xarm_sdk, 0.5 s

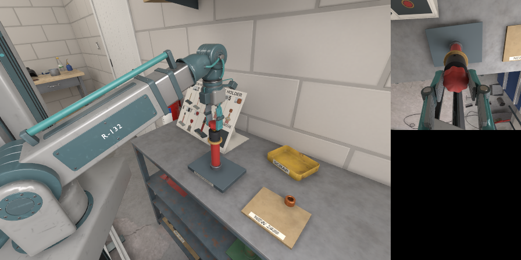R 468 290 1030, 0 0 -100, 58 -81 0, 39. Base. Camera 404 -276 1336, -1 87 -50, 100 -4 -9
arm.set_servo_cartesian([467.8, 290.0, 1030.2, 179.9, -0.2, 35.5])
arm.set_gripper_position(343)
base.move(0.0, 0.0, 0.0)

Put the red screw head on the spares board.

arm.set_servo_cartesian([467.8, 290.0, 1031.3, 179.9, -0.2, 103.8])
arm.set_gripper_position(257)
base.move(-0.1, 0.1, 0.0)
